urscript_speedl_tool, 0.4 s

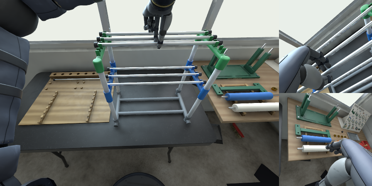R 470 265 208, 0 100 0, 56 0 83, 96, tips 15 -12 123, 21 106 124, 4 106 125, -13 107 122, -28 104 102. L 67 187 395, 0 100 0, 1 0 -100, 14, tips 15 -33 124, 24 -62 125, 6 -61 125, -10 -43 56, -22 -42 51. Base. Head 6 49. Camera 609, 0 75 66, 100 0 0

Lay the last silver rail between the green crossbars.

speedl(in_tool([0.000, 0.000, 0.000, 0.00, 0.00, 0.00]), a=5) # right
rq_move(0) # right
set_thumb([0.000, 0.000, 0.000]) # right
set_index([0.000, 0.000, 0.000]) # right
set_middle([0.000, 0.000, 0.000]) # right
set_ring([0.000, 0.000, 0.000]) # right
set_little([0.000, 0.000, 0.000]) # right
speedl(in_tool([0.000, 0.000, -0.005, 0.00, 0.00, 0.00]), a=5) # left
rq_move(210) # left
set_thumb([0.000, 0.004, 0.000]) # left
set_index([0.000, 0.000, 0.000]) # left
set_middle([0.000, -0.004, 0.000]) # left
set_ring([0.001, 0.003, 0.018]) # left
set_little([0.001, 0.005, 0.016]) # left
set_base([0.000, 0.000, 0.000])
set_head([0.00, 0.00])
